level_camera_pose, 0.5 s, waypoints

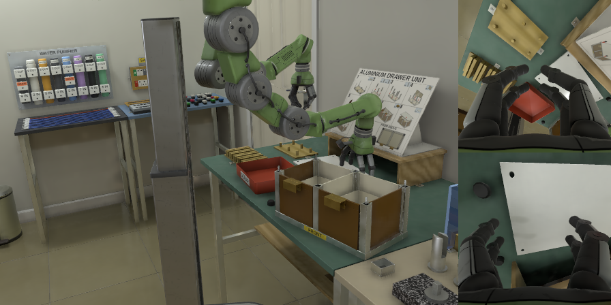R 416 552 1422, -7 97 22, -25 -23 94, 115, tips 18 -66 147, 18 65 147, -18 65 147, -18 -66 147. L 291 386 1805, -1 100 1, 87 1 -50, 18, tips 18 17 146, 18 -17 146, -18 -17 146, -18 17 147. Base. Camera 621, -2 30 95, 100 6 0
R604638605493597522475477594115t500500500i500500500m500500500r500500500 L573597701499600501587501450018t500500500i500500500m500500500r500500500 B500500500

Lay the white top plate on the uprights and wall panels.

R603638606494597521475478594115 L571596702500600500587500450018r500499500 B498501500
